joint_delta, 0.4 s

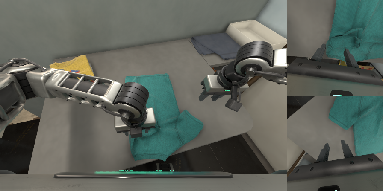R joints 71 68 -84 129 -111 81 -118, 358 -248 892, 14 0 -99, -1 100 0, 39. L joints 65 20 -94 127 -116 95 115, 243 25 855, 0 0 -100, 13 -99 0, 60. Torso joints 417. Base. Head 0 56. Camera 111 0 1277, 56 0 -83, 0 -100 0

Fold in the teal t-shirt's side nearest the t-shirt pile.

L466514458484444469489500 E500499
